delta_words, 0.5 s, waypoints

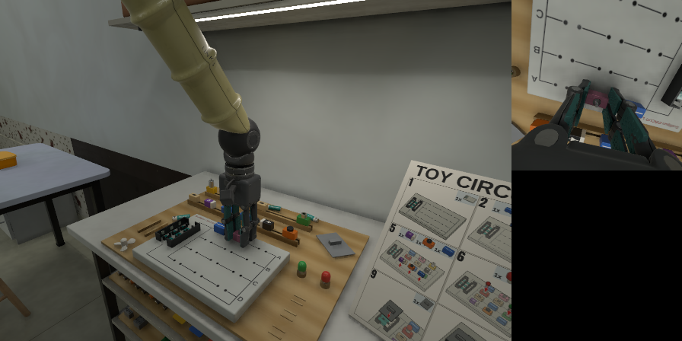R -32 358 537, 0 100 0, -82 0 57, 33. Camera 1213, 0 35 94, 100 -1 0

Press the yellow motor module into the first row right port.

R right 0 open 13
